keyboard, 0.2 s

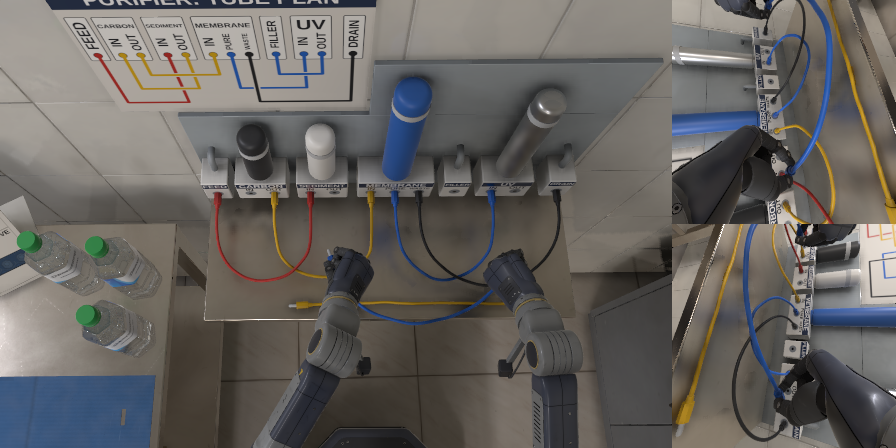R 331 1085 286, 45 70 56, -77 -1 63, 0, tips 14 36 124, 16 59 126, 7 45 62, -10 43 56, -22 42 51. L -4 1085 290, -45 70 55, -77 1 -64, 0, tips 11 -37 124, 25 -56 126, 6 -45 63, -10 -43 56, -22 -42 51. Base. Camera 1212, 0 95 32, 100 0 0

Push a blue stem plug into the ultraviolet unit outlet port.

R> d8 w21 q8 x1 L> d41 w20 e8 thumb 2 -5 -3 index 1 5 -4
